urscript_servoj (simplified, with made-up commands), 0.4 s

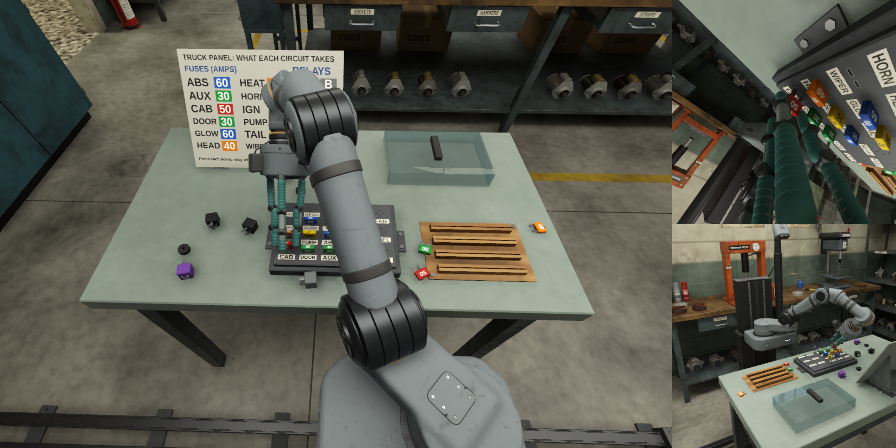R joints -46 23 47 71 -30 129 -117, 383 292 78, -70 1 -71, 71 2 -70, 34. Torso joints 621. Base. Head 2 54. Camera 14 171 646, 59 2 -81, 3 -100 0
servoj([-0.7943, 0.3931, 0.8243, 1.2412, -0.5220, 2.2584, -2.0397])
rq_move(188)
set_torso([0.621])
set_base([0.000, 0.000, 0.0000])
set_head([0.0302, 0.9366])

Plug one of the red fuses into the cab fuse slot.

servoj([-0.8017, 0.4015, 0.8404, 1.2427, -0.5084, 2.2338, -2.0292])
rq_move(205)
set_base([0.000, 0.000, 0.0001])
set_head([0.0281, 0.9365])
